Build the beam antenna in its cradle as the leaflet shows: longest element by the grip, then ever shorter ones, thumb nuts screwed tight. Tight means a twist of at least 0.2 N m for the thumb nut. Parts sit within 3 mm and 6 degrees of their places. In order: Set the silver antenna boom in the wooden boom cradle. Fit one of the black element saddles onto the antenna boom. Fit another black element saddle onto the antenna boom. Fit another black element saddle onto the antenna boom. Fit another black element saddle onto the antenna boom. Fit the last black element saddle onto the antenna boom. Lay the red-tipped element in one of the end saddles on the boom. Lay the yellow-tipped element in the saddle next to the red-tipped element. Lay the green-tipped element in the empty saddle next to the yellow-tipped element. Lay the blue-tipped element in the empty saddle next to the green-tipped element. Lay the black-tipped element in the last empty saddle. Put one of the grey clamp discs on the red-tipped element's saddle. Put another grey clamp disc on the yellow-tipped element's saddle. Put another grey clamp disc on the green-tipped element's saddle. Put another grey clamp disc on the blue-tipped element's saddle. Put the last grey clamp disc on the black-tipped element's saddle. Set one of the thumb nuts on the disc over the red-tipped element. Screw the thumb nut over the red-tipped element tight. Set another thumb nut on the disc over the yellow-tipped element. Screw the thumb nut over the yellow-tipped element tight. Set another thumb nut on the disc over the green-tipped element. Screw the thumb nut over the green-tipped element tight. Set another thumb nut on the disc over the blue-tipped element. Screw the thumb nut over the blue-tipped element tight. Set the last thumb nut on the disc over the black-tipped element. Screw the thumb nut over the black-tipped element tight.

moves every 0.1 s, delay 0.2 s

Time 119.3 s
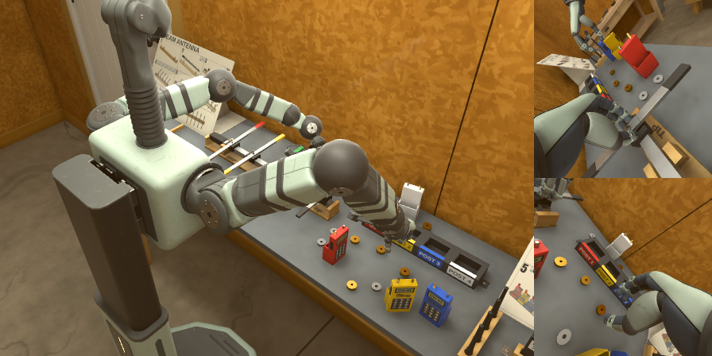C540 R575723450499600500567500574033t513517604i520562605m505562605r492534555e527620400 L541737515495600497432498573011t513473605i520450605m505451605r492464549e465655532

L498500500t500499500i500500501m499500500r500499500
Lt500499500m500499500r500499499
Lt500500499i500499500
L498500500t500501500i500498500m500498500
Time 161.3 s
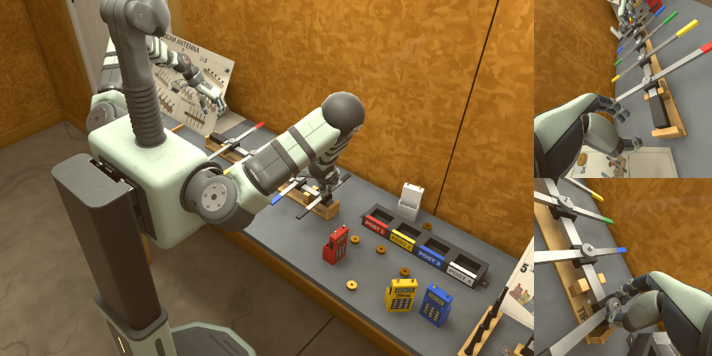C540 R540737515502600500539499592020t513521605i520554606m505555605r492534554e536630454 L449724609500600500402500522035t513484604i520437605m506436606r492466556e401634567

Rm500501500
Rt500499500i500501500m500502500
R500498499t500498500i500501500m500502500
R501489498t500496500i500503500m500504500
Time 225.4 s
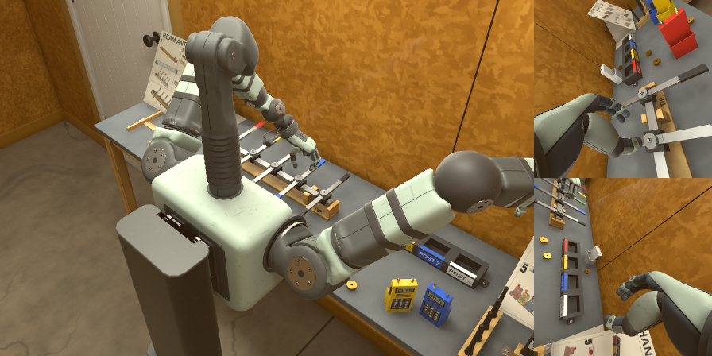C540 R631679438500600500505500600035t512515604i520563605m506563605r491534555e571613382 L531724525500600500403499522035t513484604i520437605m506436606r492466556e471621512

L533510462
L533511463
L532512463
L532512463
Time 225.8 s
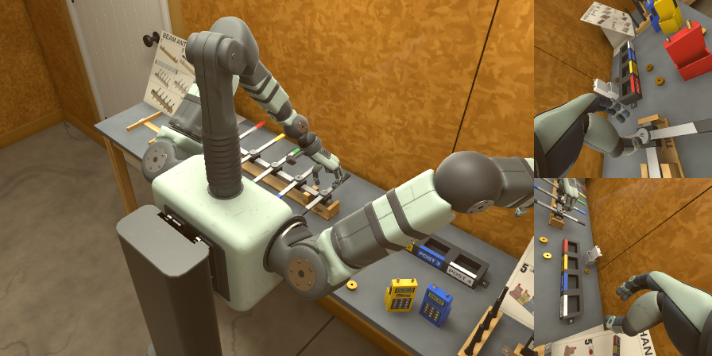C540 R631679438500600500505500600035t512515604i520563605m506563605r491534555e571613382 L545728510500600500403500522035t513484604i520437605m506436606r492466556e484624504

L532512463
L532512463
L532513463e523520486
L532513463e518526496
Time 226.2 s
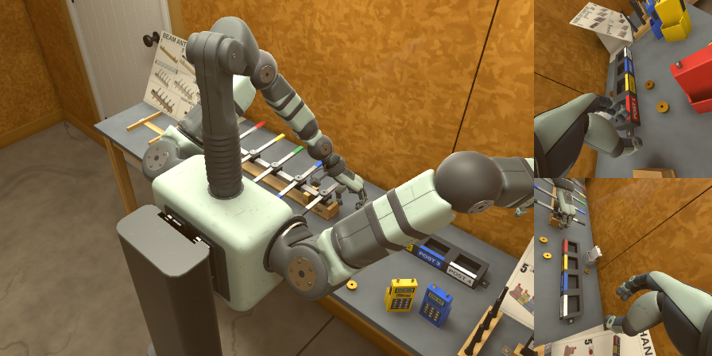C540 R632679438500600500505500600035t512515604i520563605m506563605r491534555e571613382 L560734493499600500403499522035t513484604i520437605m506436606r492466556e496630495

L531512464e515528499
L524509471e513525498
L517506480e510519496
L508502489e506512498
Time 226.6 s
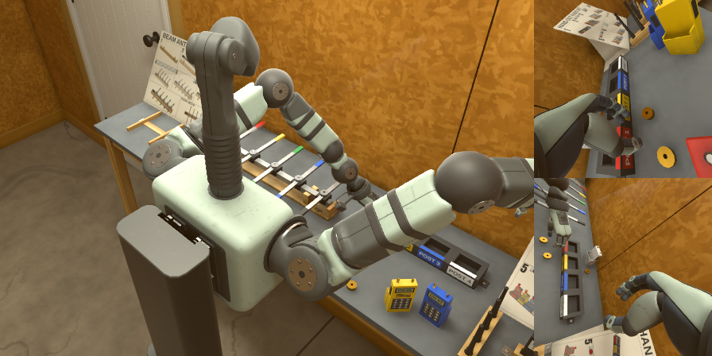C540 R632679438500600500505500600035t512515604i520563605m506563605r491534555e571613383 L574740477499600500402500522035t513484604i520437605m506436606r492466556e503640494

L501500496
hold
hold
L498510501e502513505
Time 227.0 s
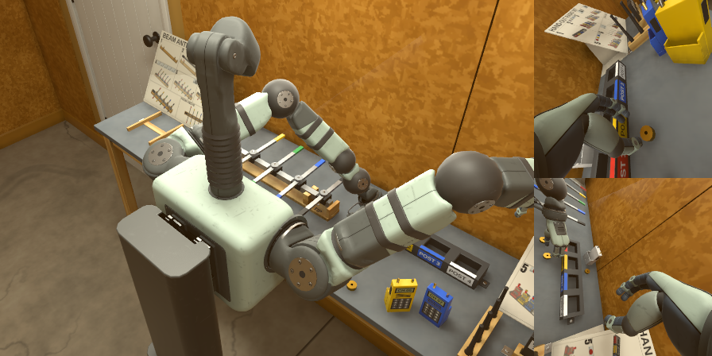C540 R631679438500600500505500600035t512515604i520563605m506563605r491534555e571613383 L578741473500600500402500522035t513484604i520437605m506436606r492466556e504643493

L498521501e503524509
L499522500500501499500e503524507
L499519500e503521504
L498514500e502518504
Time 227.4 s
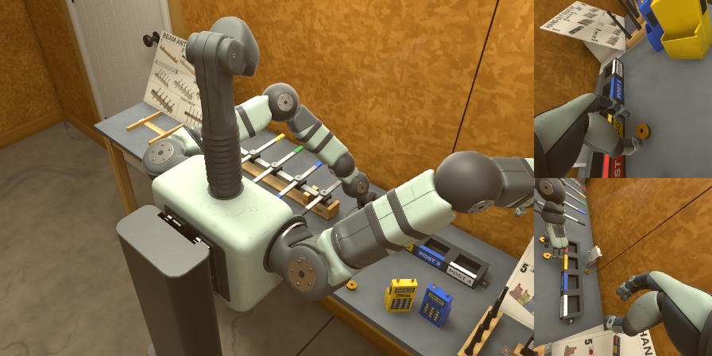C540 R632679438500600500505500600035t512515604i520563605m506563605r491534555e571613383 L578748473500600500403500523035t513484604i520437605m506436606r492466556e505650496

L498510500t500499500i500501500m500502500e501515504
L498505500t500495500i500504500m500506500e500509503
L498502500
Lt500496500i500504500m500506499
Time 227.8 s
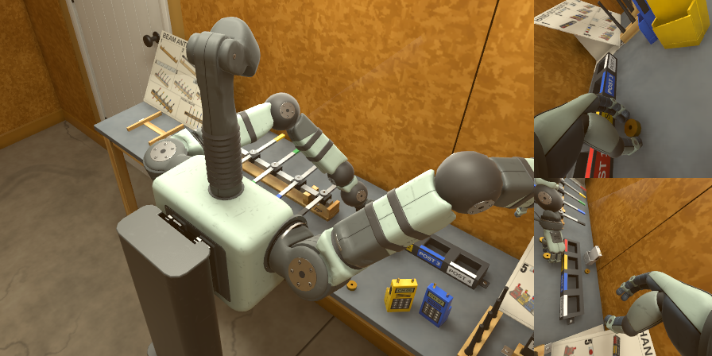C540 R631679438500600500505500600035t512515604i520563605m506563605r491534555e571613382 L578753473500600500403500523032t513483604i520438605m506439606r492466556e505656498

Lt500496500i500504500m500504499
Li500504500m500503500
Lt500501500i500499500m499500500
Lt501488497i499504499m499505498r500500499
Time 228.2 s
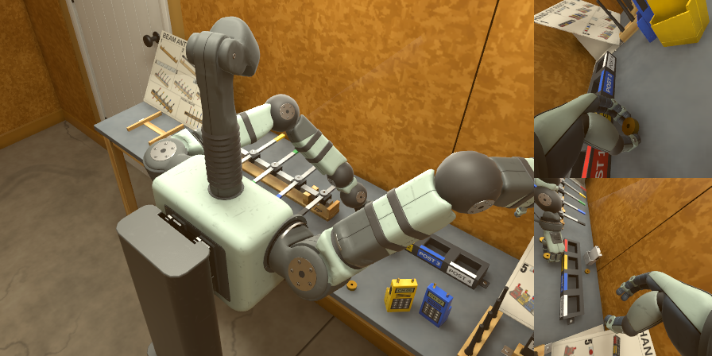C540 R631679438500600500505500600035t512515604i520563605m506563605r491534555e571613383 L577753473500600500403500523023t513479604i520443605m506444605r492466556e505656498

Lt502477492i499510497m499511495r500500497
L499497500t503473490i499513496m500513495
L499488500t502480493i499511497m500511496
L499476503t501487496m500506498r500500498
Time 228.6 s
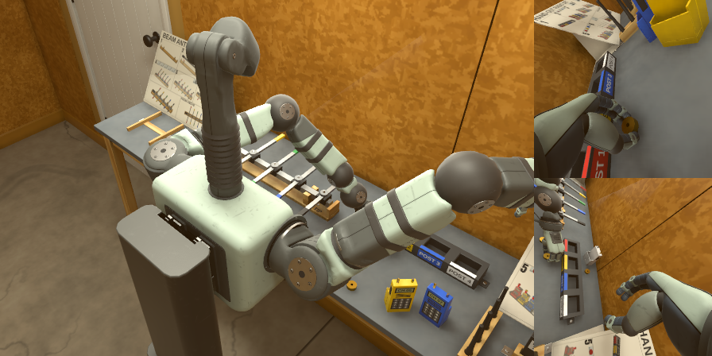C540 R632679438500600500505500600035t512515604i520563605m506563605r491534555e571613383 L578753473500600500403500523017t513474603i520443605m505447604r492466553e505656498

L501464510t501491498i498509498m500499501r500500498
L504456517t500493498i498508498m501498501r500500498
L505452522500499500500t500495499i499507499m501497502r500500498
L502453524500497500500t500497499i499506499r500500498
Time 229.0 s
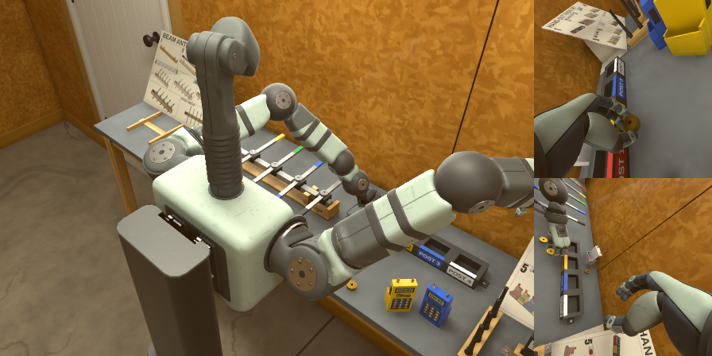C540 R631679438500600500505500600035t512515604i520563605m506563605r491534555e571613382 L579739477501600500403501523015t513474603i520441605m505450603r492466551e502645499

L493459530500489500500t500498499m500497501r500500498
L482470535500479500500t500499500i499505499r500499498e478478512
L472481539500471500500t500499500i499506499m500497501
L466491540500466500500t501497500i499508499m500500501
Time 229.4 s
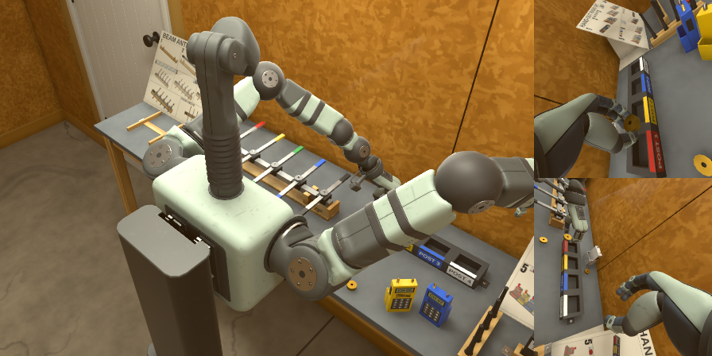C540 R632679438500600500505500600035t512515604i520563605m506563605r491534555e571613382 L576722491500600500400500505018t512475604i521442606m505448604r492466549e493633503

L463495541500464500500i499506499m500502500
L464497539500464500500t501494499m500504499r500500501
L464497540501463501500
L463497541501463501500t501495499i499504499m500501500
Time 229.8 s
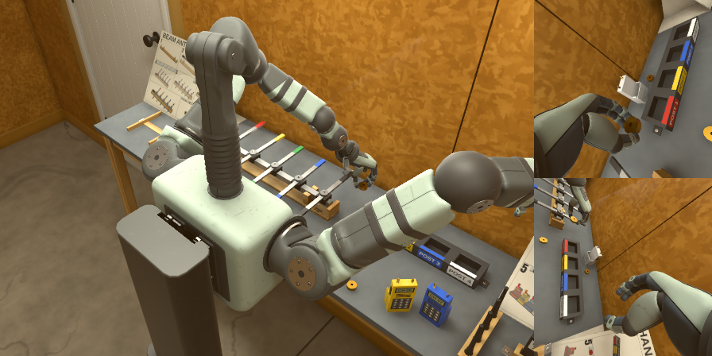C540 R631679438500600500505500600035t512515604i520563605m506563605r491534555e571613382 L561719509501600500411501453019t512477604i520444606m505448605r492465548e485626506

L463496541500463500500t501496499i499503499r500500501
L463496540500463500500t501497499r500500502
L464496540500464500500m500500499e499504505
L464496540500464500500t501498500i500502500r500501503e499506506
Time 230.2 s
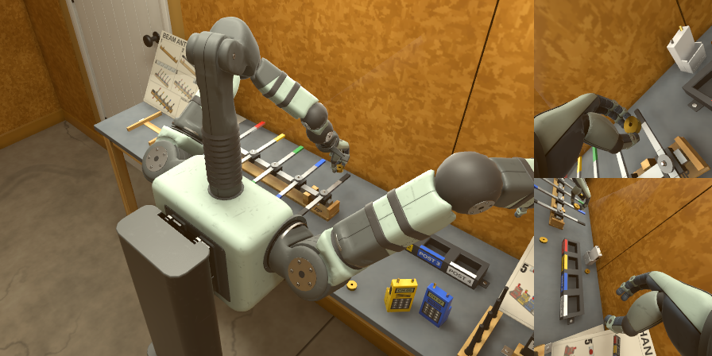C540 R631679438500600500505500600035t512515604i520563605m506563605r491534555e571613382 L544717529501600500457500410019t513477604i520444605m505448605r492465550e482624506

L463497541500463501500m500499500e501508506
L464497540501464501500t501495499i500504499m500501500
L464497540501464500500
L464496540500463500500t501496499i500503499r500500499e506512504
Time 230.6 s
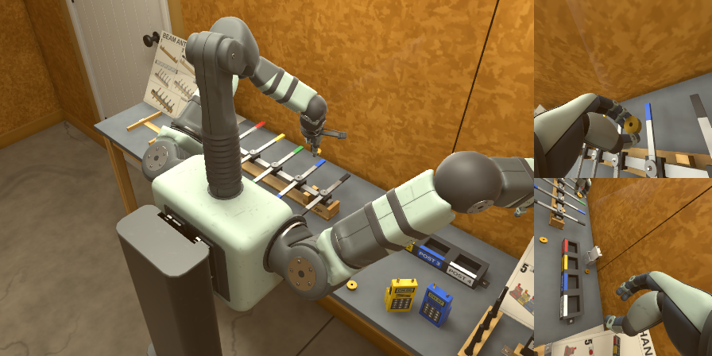C540 R631679438500600500505500600035t512515604i520563605m506563605r491534555e571613382 L530716545500600500505500400019t513478605i520444606m505448605r492466552e481627510

L463497540500463501500e511512500
L463497538500464500500t501497499r500500501e515514498
L465499531500464500500m501500500r500500501e518520498
L467502523501462500500e521527499
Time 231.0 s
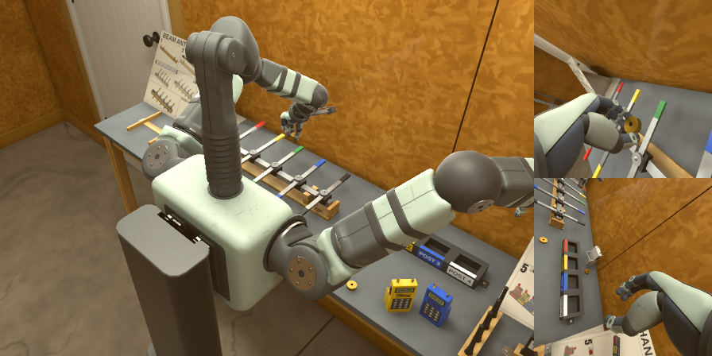C540 R631679438500600500505500600035t512515604i520563605m506563605r491534555e571613382 L512715565500600500564499423019t513477604i520444606m505448605r492466552e484631511

L469508512501461500500t500496499i499504499e522530498
L471512502500462500500t500495499m499501500r500500499e519531499
L473513497500462500500e514533501
L472514495500461500500e509539506
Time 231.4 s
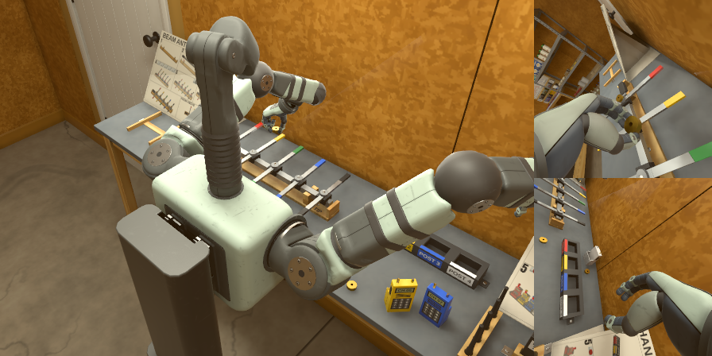C540 R632679438500600500505500600035t512515604i520563605m506563605r491534555e571613382 L500719570501600500596500473019t513477604i520444605m505448605r492466552e492643510

L472515494500461500500t501494499r500499499e503540509
L473516494500462500500t501495499e498535511
L477513495500469500500
L483509496500477500500r500500499
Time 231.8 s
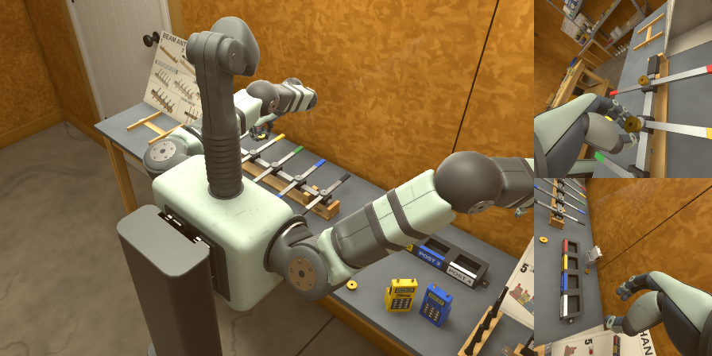C540 R632679438500600500505500600035t512515604i520563605m506563605r491534555e571613382 L490725568500600501597500525018t513477604i520444605m505448605r492465551e493657514

L489504496499487500500
hold
hold
L499500499t501496500r500500501
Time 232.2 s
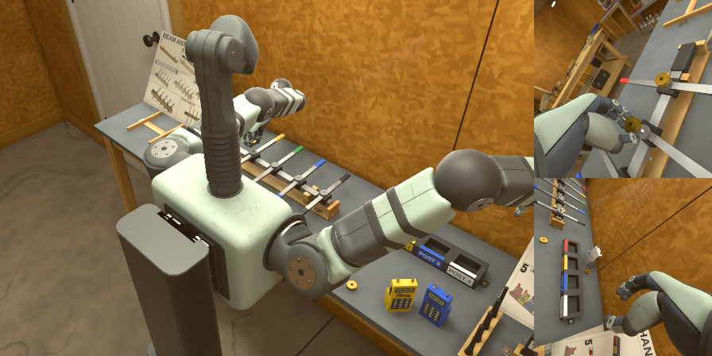C540 R631679438500600500505500600035t512515604i520563605m506563605r491534555e571613382 L486728567500600500589500545018t513477604i520444605m505448605r492465550e490661516

hold
hold
L499501498502500501500t500497499i499503499m501500500
L500502496503500502500r500501501
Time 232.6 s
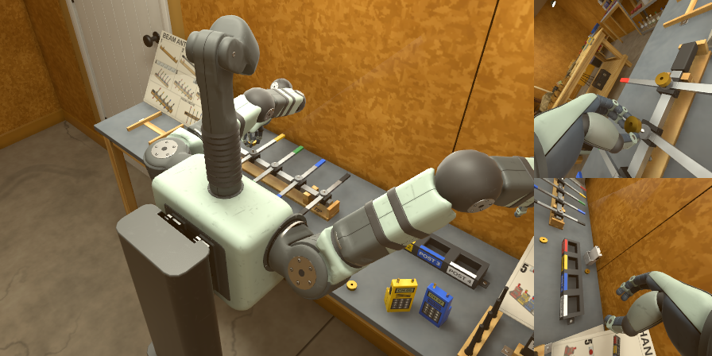C540 R631679438500600500505500600035t512515604i520563605m506563605r491534555e571613382 L486728567500600500589500545019t513477605i520444605m505449605r492465551e490662516

L500503495503500502500m500499500
L500504496503500502500t500497500i500502500r500501502
L499507497502500501500t500496500r500500501e500501499
L498510498t501495499i500503499m500502499
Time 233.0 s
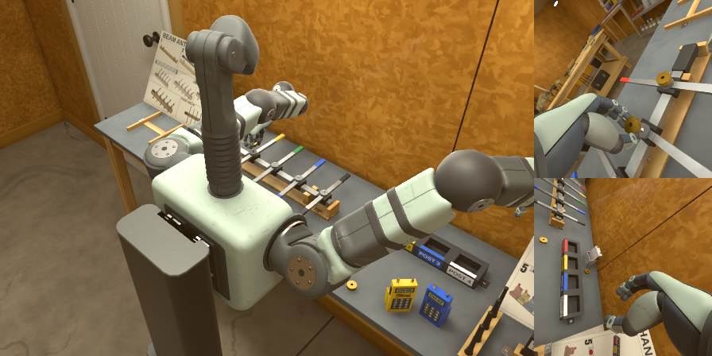C540 R631679438500600500505500600035t512515604i520563605m506563605r491534555e571613382 L486729566497600504589501545020t513478605i520444605m505448605r492466552e492662515

L498509499m500501500r500499499
L498507499t501497499i500503499
hold
Li499504500
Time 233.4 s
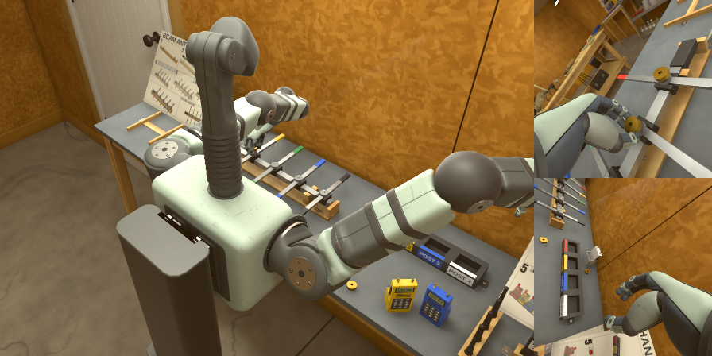C540 R631679438500600500505500600035t512515604i520563605m506563605r491534555e571613382 L486733566496600505589501545019t513477604i520443605m505448605r492465552e491664516

L499500499t500497499m500502499
hold
L498500499500503500500t500498500m500501500
L497500499500515500500i500504499e497484501
L496500499500529500500t500499500i500503499r500501501e490463504
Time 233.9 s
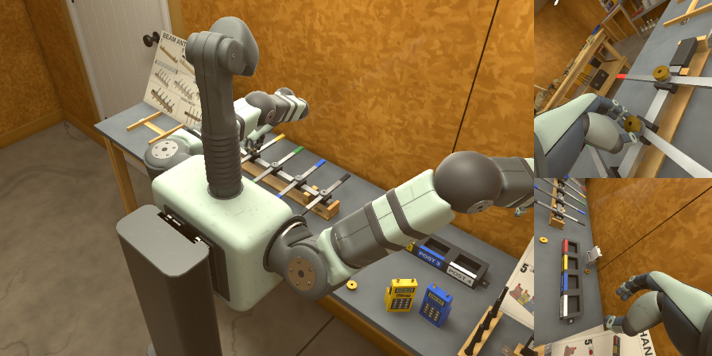C540 R631679438500600500505500600035t512515604i520563605m506563605r491534555e571613382 L486734566496600505591501541019t513477604i520443606m505448605r492465552e491663516

L496499499500537500500e484455504
L497498499500544499500m500499500e481455502
L497499499500550499500r500500501
L496499499500553500500e482461494
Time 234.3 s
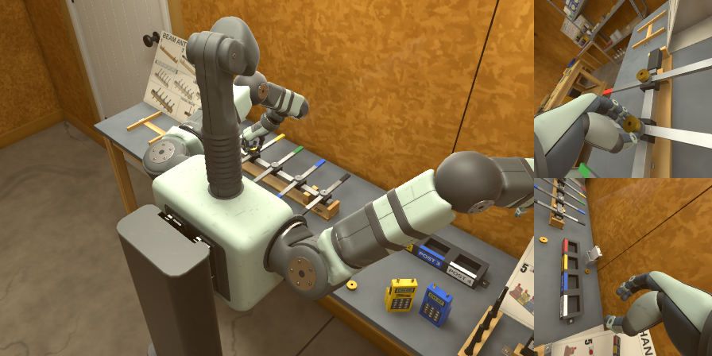C540 R631679438500600500505500600035t512515604i520563605m506563605r491534555e571613382 L485733566500600506600501491020t513478605i520443606m505448605r492466553e484644517

L496500500500552500500
L497500501500552499500m500501500
L498500502499552499500m500498500r500500502
L499501502500551499500
